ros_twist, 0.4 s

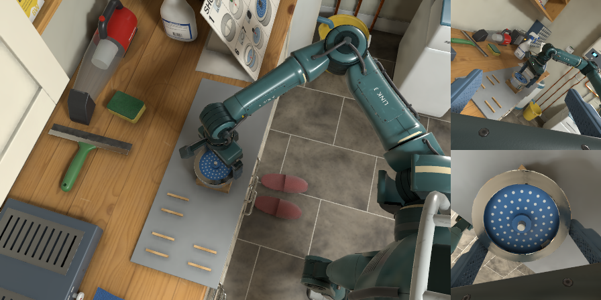R 475 -292 83, -1 0 -100, 78 -63 0, 107. L 430 201 298, 35 -94 -7, -84 -34 42, 110. Base. Camera 354 106 1064, 11 -39 -91, -98 -19 -4

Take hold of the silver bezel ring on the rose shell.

right_twist: {linear: {x: -0.016, y: 0.035, z: -0.001}, angular: {x: 0.00, y: 0.01, z: -2.00}}
right_gripper: {position: 0.102}
left_twist: {linear: {x: 0.000, y: 0.000, z: 0.000}, angular: {x: 0.00, y: 0.00, z: 0.00}}
left_gripper: {position: 0.110}
cmd_vel: {linear: {x: 0.000, y: 0.000}, angular: {z: 0.000}}
